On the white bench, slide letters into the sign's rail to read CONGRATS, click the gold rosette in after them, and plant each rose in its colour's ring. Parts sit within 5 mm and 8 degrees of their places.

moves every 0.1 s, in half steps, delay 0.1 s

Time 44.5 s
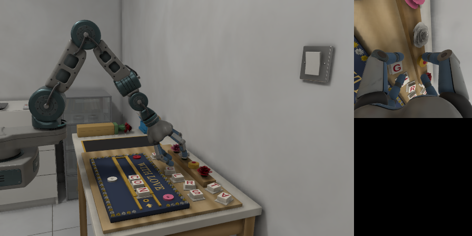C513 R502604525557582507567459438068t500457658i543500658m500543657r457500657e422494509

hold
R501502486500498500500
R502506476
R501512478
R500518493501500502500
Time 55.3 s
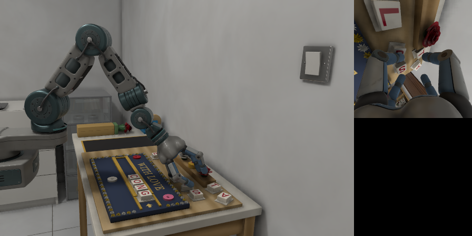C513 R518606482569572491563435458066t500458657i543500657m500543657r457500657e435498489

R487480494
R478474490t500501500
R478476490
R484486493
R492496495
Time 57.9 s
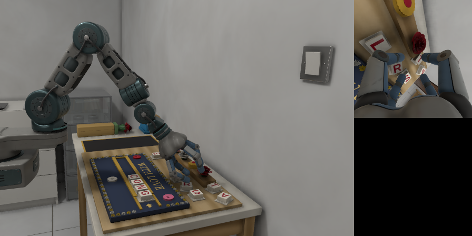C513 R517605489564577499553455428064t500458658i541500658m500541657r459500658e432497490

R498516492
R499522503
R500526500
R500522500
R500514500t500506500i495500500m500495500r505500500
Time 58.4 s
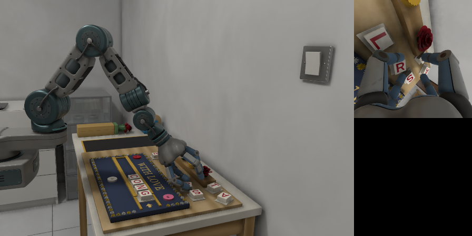C513 R517610487564577499553455428064t500458658i541500658m500541657r459500658e435499488

R498508501
Ri495500500r505500500
R497504499t500505498i493500498m500494498r508500498
Rt500509497i486500495m500487496r515500495
R497502499t500509497m500487496
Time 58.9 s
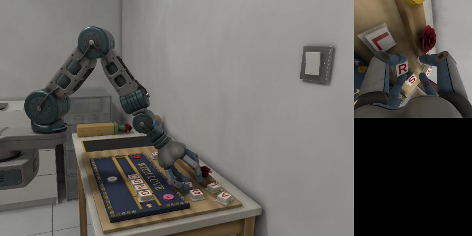C513 R516612487564577499553455428051t500465657i534500657m500534656r464500657e437500488

Rt500506498i494500498m500494498r511500496
Rt500504499i503500501m500502501r507500498
Rt500502499i507500502m500507502r505500498
R500498500t500501499i508500502m500508502r502500499
R500488500t500501500i507500502m500507502r502500499
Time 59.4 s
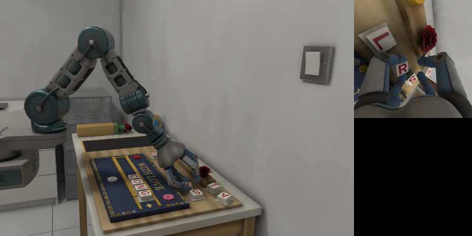C513 R516612487564577499553455428046t500464657i529500655m500529655r464500657e437500488

R499472498t500502500i502500501m500502501r504500499
R492454491500510500500t500506499i495500499m500495499r510500498
R482442478502522499500t500509497i489500496m500490496r514500495
R468450458503540498500t500508497i492500497m500492497r512500496
R456464438504556500500t500505498i499500499m500499499r508500497
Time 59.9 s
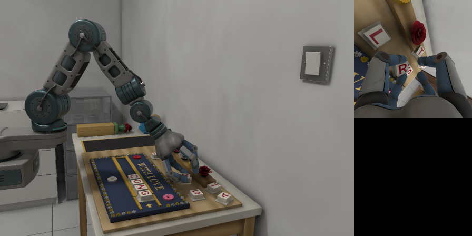C513 R514601483564576493544455422043t500465657i526500654m500527654r465500657e430495490

R451478429504564500500t500503499i505500502m500505502r505500498
R448488428503566498500t500502500i507500503m500507503r504500499
R445492426502566496500i505500502m500505502
R442496425502566496500t500503499i501500500m500501500r507500498
R440498422502566496500
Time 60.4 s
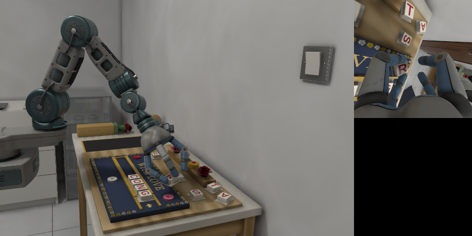C513 R500597464553576462493459409049t500464657i531500656m500532656r464500657e421492496

R440504422502562496500r506500499
R447514429502550496500t500504499r506500498
R457524442501536497500t500505499i498500500m500498500r508500498
R472532465500520500500m500497499r509500497
R489532486m500498499
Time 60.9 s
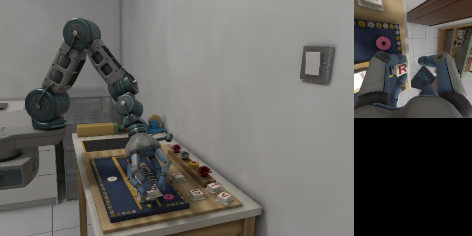C513 R485600445534576444453462420046t500465657i529500655m500530655r464500657e424494496

R498524497t500504499m500501500r507500498
R499514498t500503499i502500501m500503501r505500499
Rt500502499i503500501m500504501r504499499
Ri504500501r504499499
Rr503499499
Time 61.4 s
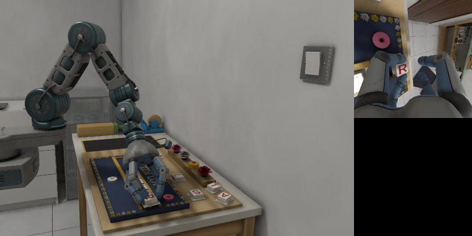C513 R485605444533576444452462421049t500464657i530500656m500531655r464500657e428496495

Rt500504499i499500499m500498500r507499498
Rt500507498i493500497m500494498r511499496
R499504503t500508498i492500497m500493498r513499496
R499508503502502499500t500508498m500494498r513499496
R500510500t500507498i498500500m500498500r511499497
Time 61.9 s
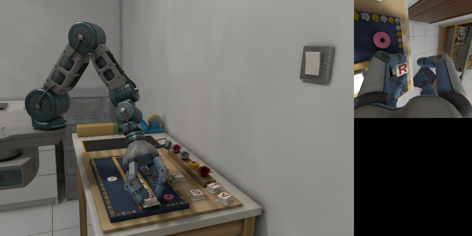C513 R484605445533576444452462421043t500465657i526500653m500527654r465500657e428496495

R500506500t500505499i502500501m500502501r509499498
R499504498t500504499i505500502m500505502r506499499
R497504499t500503500i506500503m500506502r505499499
R500506500497500506500t500502500i506500502m500506502r504499499
R503506501495500512500i505500501m500505501r503499499
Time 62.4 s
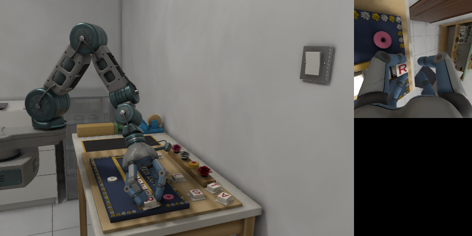C513 R484607444532576444452462421047t500464657i529500656m500530655r464500657e429497494

R506506503495500515500t500502499i504500501m500504501r502499499
R505504501495500512500t500501500i503500501r501499500
R504504502497500506500r501499500
Rt500503499i498500500m500498500r505499499
Rr505499498
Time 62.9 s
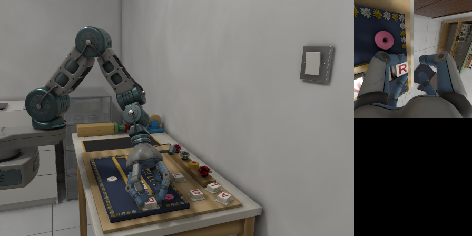C513 R485608445525577441456455422052t500464658i534500657m500534657r463500657e433500496

Ri498500499r504499499
R498500501t500502500i501500500m500501500r503499500
R497500506r502499500
R493500516m500502500r502499499
R489502525t500501499i502500500r502499499
R484502532m500502500r501499499
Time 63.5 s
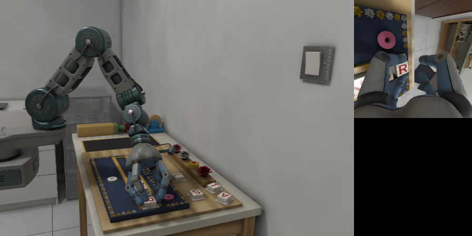C513 R485608446525577441456455422051t500464658i533500657m500534657r463500657e432500497

R485500537r501499500
R485500537t500504499i497500499m500497499r505499499
R488500528t500507498i492500498m500491498r510499497
R492500518m500492498r510499497
Rt500501499i501500500m500501500r503500499
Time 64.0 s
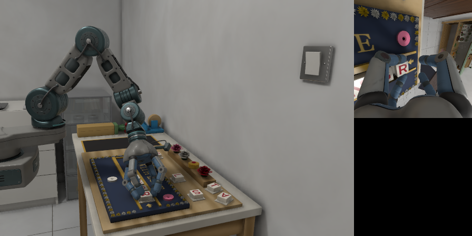C513 R481608455525577441456455422049t500465657i532500656m500532656r464500657e429499503

R500498500t500499500i506500501m500506501r499500500
R501496497t500497500i508500501m500509501r497500500
R501494497t500496500i508500501m500508501r496500500
Ri505500501
Ri504500500
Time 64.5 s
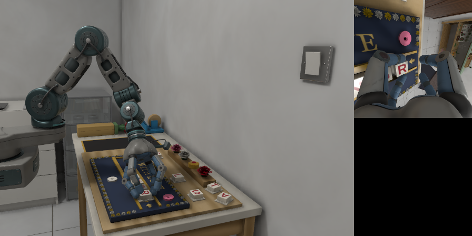C513 R480607456525577441456455422057t500461657i536500656m500537656r461500657e429498504

Ri503500501m500502501
Rt500499501m500502501
R500498500i502500501
R500488500r499500500
R504476500500498500500t500498500i503500500m500503500r497500500
R525466504501492502500
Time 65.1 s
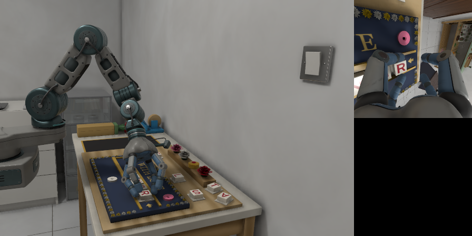C513 R481606456525577441456455422063t500459658i541500657m500541657r459500657e428498504

R553466508503486501500
R584476513503478501500
R607488516504474502500
R618494519504472502500
R618496519504470502500
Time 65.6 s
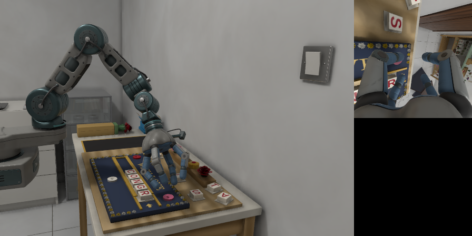C513 R501599459533579448471456415068t500457658i543500657m500543657r457500657e429498501

R616498520504470502500
R618500519504472502500
R621502519504474502500
R616504520503474501500
R603508518503478501500
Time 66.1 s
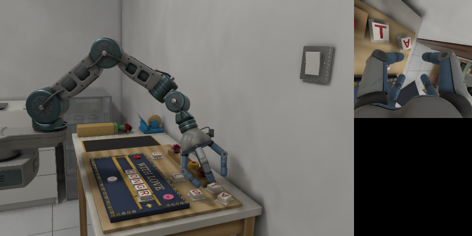C513 R532599465542581460494458409068t500457658i543500657m500543657r456500657e443508496

R585512515502484499500
R557520510502492499500
R531524505
R513520502
R503512501
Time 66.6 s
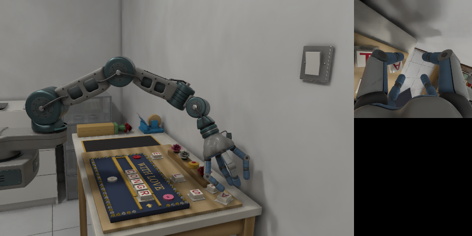C513 R549604468545582465503459409068t500457658i543500657m500543657r457500657e454522494

hold
hold
hold
R500500500
R499500498500498500500
R491502489
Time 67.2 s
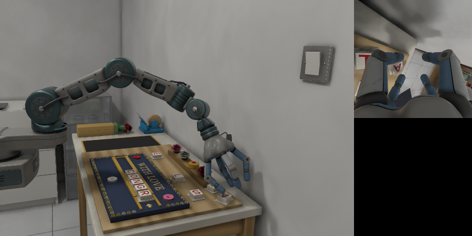C513 R549605468545582465503460409068t500457658i543500657m500543657r457500657e454523494

R485506479
R488510484
R496516493
R500522500
R500524500
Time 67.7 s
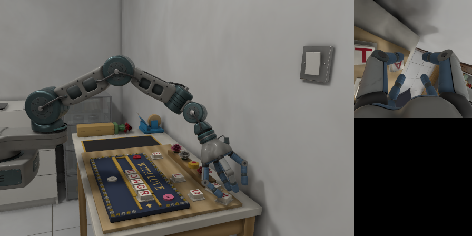C513 R547608465546582466504460409068t500457658i543500657m500543657r457500657e454521492

R500520500
R500516500t500505500i495500500m500495500r504500500
R498510501
R497504502t500505500r504500500
R495502503t500504500i496500500m500496500r504500500
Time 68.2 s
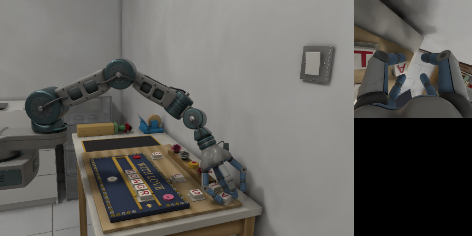C513 R546612465546582466504459409059t500461658i539500657m500539657r460500657e455524492

R497502502r504500500
Rt500507497i490500497m500490497r510500497
Rt500513495i481500493m500481493r519500493
Rt500514494i481500492m500481492r520500492
Rt500509497i491500497m500491497r516500495
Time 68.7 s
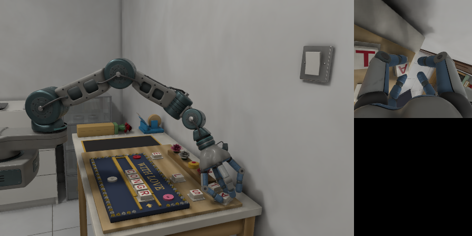C513 R546612465546582466504460409040t500466656i525500653m500525653r464500656e455523492

R500498500t500505499i504500502m500504502r510500497
R498486501t500503500i510500504m500510504r507500498
R496474500500494500500t500501500i511500504m500511504r504500499
R487464498500478500500t500501500i509500503m500509503r502500500
R477462493498462501500t500501500i507500502m500507502r501500500
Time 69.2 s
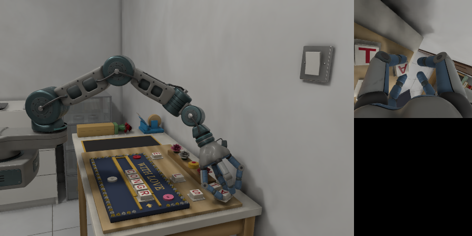C513 R545609466547582467507459409045t500465657i529500655m500529655r463500657e454521492

R463470489498444501500t500502500i502500501m500502501r504500499
R454478490498430501500t500503499i499500500m500499500r506500498
R449486488498424501500t500504499i496500499m500496499r507500498
R447490489498422501500i497500499m500498499
R447494489498422501500t500505498i497500499m500497499r508500498
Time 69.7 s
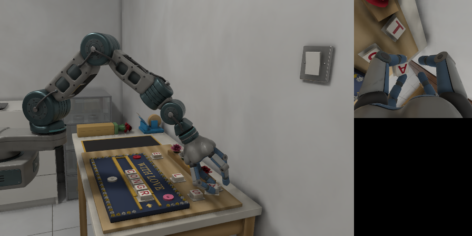C513 R535602464557582495555457429047t500465657i531500656m500530655r463500657e443505478

R446494490498422501500t500505499i499500500m500499500r506500499
R443496490500422500500t500504500i501500501m500501501
R442496488500422500500t500503500r505500499
R441498486500422500500t500502500i503500501m500503501r504500499
R441498486499422498500t500501499i503500501m500503501r503500499
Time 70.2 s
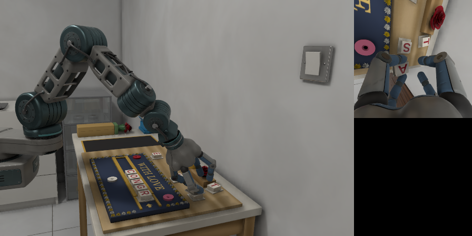C513 R519601462548582531588456482046t500465658i530500656m500530656r463500657e437502457

R438498485499422498500i503500501m500503501
R434498483499422498500i503500501m500503501r502500500
R432500482499422498500t500501500
R432502482502424499500
R429502482502424499500
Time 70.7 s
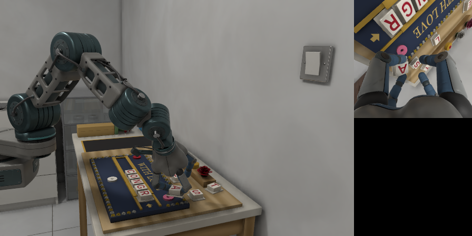C513 R502600459519582554577454543051t500464657i534500657m500534657r462500658e437507440

R427504478499426498500
R431506478499434498500i501500500r502500499
R440510482500448500500m500501500
R454520485501466502500
R470524492501484502500r501500500
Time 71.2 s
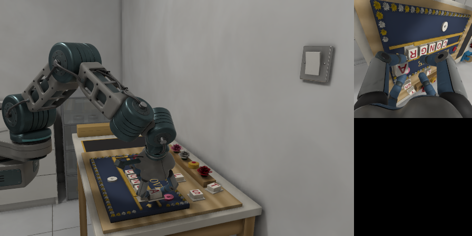C513 R484602453488582556541452578052t500464658i535500657m500535657r462500657e439513432

R485520497500494500500r502500500
R496512498i499500500m500499500
Rr503500499
R502502499
hold
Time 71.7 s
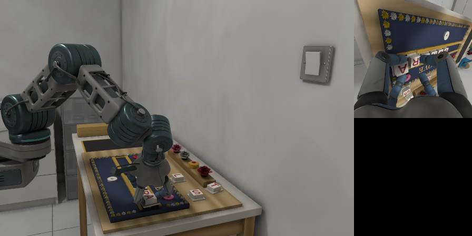C513 R481605453485582556538452579051t500464658i534500657m500534657r462500658e439514431

Ri501500500m500501500r502500500
Rr501500500
R499502503499496498500
R498504504497494499500
R498504504
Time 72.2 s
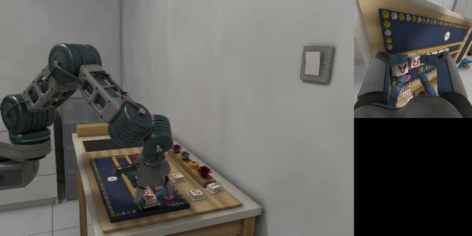C513 R481606453485582555536452580052t500464658i535500657m500535657r462500658e439514431

R501504502
R500504500
R500506500
R497504499
R497504499
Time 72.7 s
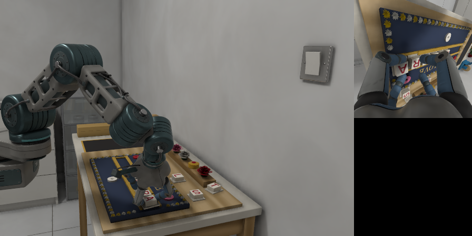C513 R481607453484582555535453581052t500464658i535500657m500535657r462500658e439514432

R500504500499500505500
R503506501494500510500
R506506503494500513500
R505506504495498512500
hold
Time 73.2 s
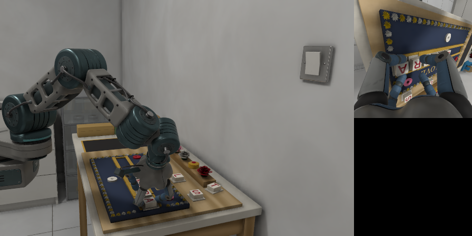C513 R481608453478583552538458582052t500465658i535500657m500535657r462500658e442516433

R502502499499500503500
R500502500
hold
R499502503
R495502512500502500500
R491502524
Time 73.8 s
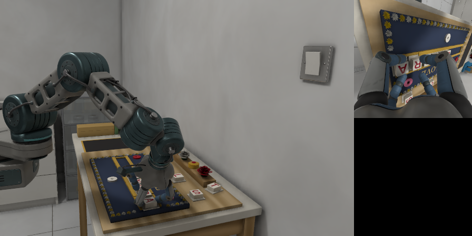C513 R481608453476583551539460583052t500464658i535500657m500535657r463500657e443518433

R484502540
R480502549
R480502542
R485502530
R492500518t500501500
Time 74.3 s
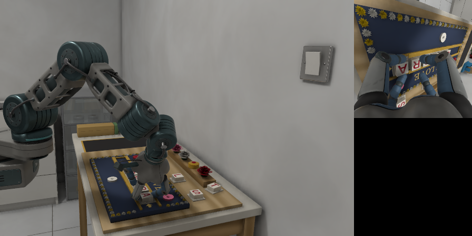C513 R477608462477583551540460583052t500464658i535500657m500535657r463500657e441512439

R497500511t500499500i501500500m500501500r499500500
R499498505t500497500i504500500m500504500r497500500
R498496504t500495500i506500500m500506500r494500500
R498496504t500492500i507500500m500507500r492500500
Rt500492499r492500500
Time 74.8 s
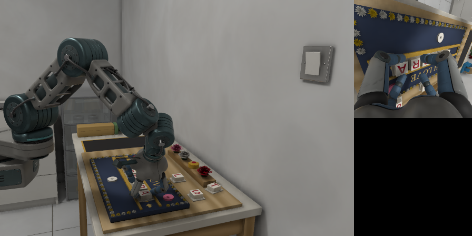C513 R476608465477583551540460583058t500462658i538500657m500539657r460500657e441510441

Rr493500500
Rt500495500r494500500
R502500499r497500501
R502488499500502500500t500502500i494500499m500494499r505500500
R504476500501502497500t500508499i487500497m500487497r514500498
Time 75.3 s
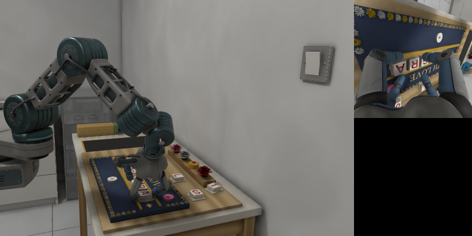C513 R476607466477583551540460583070t500454657i543500657m500543657r454500657e440510441

R517468506504502484500t500514497i480500494m500480494r522500494
R535470516507506468500t500499501i506500501m500506501r497500501
R558478524502508452500i512500503m500512503
R574488526493508441500
R581494527480508438500
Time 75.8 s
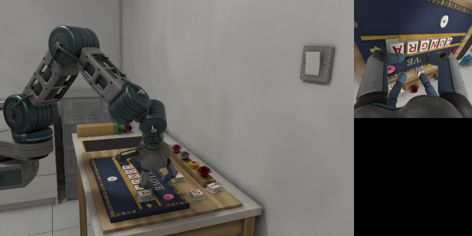C513 R486601469502585553531449580063t500458657i540500657m500540657r460500657e435503443

R586498524467508440500
R588498523454508450500
R588500520445508463500
R589500517436506478500
R591500516432504491500
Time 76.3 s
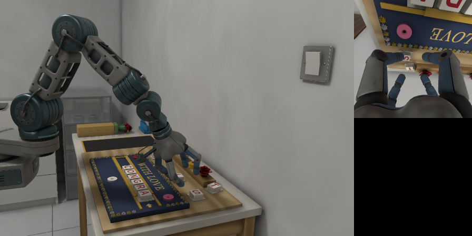C513 R510601474542588520516471594068t500457657i543500658m500543657r457500658e429495462

R592500518434504506500
R590502519439504519500
R578504521454504525500
R563510523468504524500
R541518518481504516500
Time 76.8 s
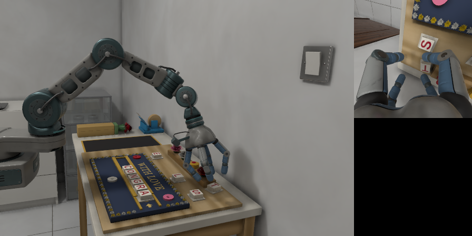C513 R532601477531592475517521596068t500457657i543500658m500543658r457500658e446508488

R525526515492502510500
R513522506
R505514501
R500508500
hold
